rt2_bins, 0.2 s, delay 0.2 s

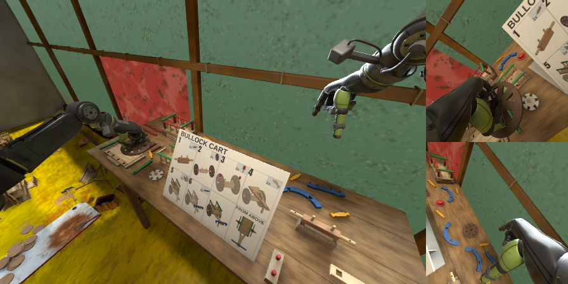R 498 -260 384, 0 0 -100, 100 0 0, 72, tips 15 -12 123, 15 105 124, 6 43 75, -10 40 68, -22 39 62. L 597 374 189, 9 7 -99, -81 59 -3, 10, tips 17 -29 107, 18 -63 108, 6 -44 63, -10 -42 56, -22 -42 50. Base. Camera 109 8 580, 81 7 -58, 8 -100 0

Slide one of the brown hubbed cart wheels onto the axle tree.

0 128 128 128 128 128 128 64 128 128 128 128 128 128 128 128 128 128 128 128 128 128 128 121 124 131 126 130 132 255 128 128 128 128 128 128 128 128 128 128 128 128 128 128 128 128 128 128
